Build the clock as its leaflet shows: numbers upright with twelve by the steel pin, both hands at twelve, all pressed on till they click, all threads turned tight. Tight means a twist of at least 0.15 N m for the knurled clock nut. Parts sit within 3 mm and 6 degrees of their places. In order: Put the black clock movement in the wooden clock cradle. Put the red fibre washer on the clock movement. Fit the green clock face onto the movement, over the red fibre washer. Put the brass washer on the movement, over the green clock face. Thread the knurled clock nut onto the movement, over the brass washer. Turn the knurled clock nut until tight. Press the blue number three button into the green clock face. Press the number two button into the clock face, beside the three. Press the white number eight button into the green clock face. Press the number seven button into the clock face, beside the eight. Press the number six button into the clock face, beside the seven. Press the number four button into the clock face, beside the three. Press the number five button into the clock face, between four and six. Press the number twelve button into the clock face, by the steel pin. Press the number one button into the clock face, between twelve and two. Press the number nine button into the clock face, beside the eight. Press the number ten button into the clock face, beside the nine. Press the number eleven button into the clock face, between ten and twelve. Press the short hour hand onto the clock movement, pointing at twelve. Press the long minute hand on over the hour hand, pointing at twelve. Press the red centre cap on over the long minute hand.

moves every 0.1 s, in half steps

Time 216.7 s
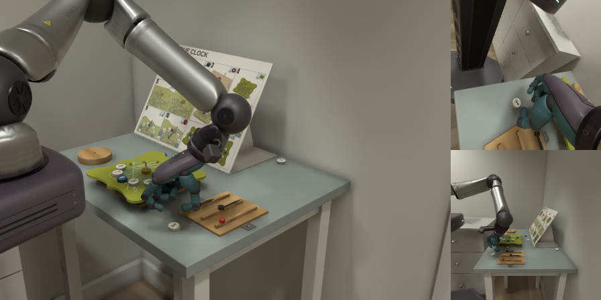C523 R474620461501600503400501504020t516523606i517572607m506543574r490540566l479539560e436520490

R501516493
hold
hold
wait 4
R499506498
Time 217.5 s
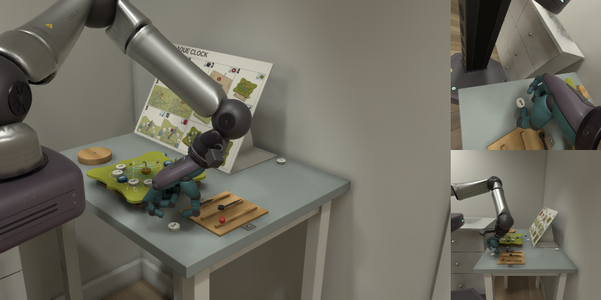C523 R474623460500600500400500501020t516523606i517572607m506543574r490540566l479539560e436522491

R499516498
R499524498
R502526499
R501524497501500502500
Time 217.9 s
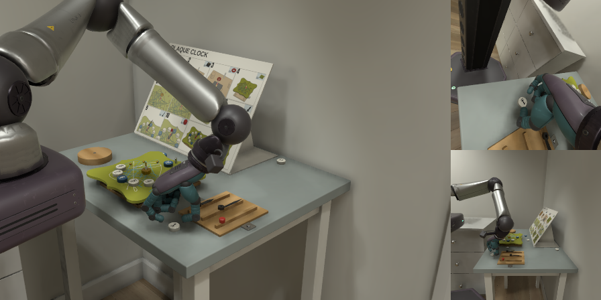C523 R474626460500600500400500501020t516523606i517572607m506543574r490540566l479539560e437524491

R499520498t501505500i500495500
R499512498e502516504
Ri501495500
Ri500495500
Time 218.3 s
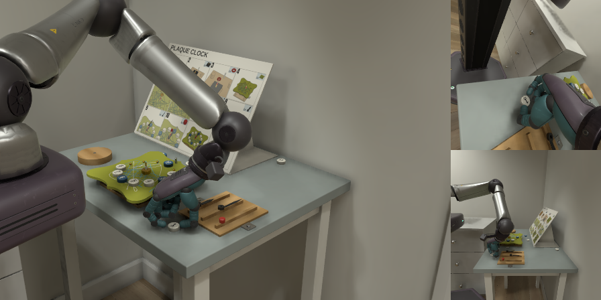C523 R474629460500600500400500501013t517527606i517567607m506543574r490540566l479539560e438526492

hold
Rt500502500i500495500
Rt500503500i500495500
Rt500500499i500499500
Rt501503498i501496497m500501499r500500498l500500498
